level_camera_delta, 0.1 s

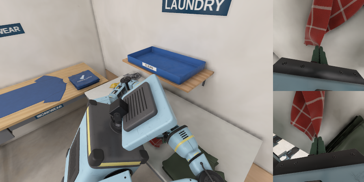R 135 771 495, 3 100 9, 100 -3 2, 2. L 119 772 727, 21 97 9, -98 21 1, 2. Base. Camera 860, -3 59 80, 100 6 0

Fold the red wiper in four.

R499497501500495499498 L490496502498495501498 B500500500
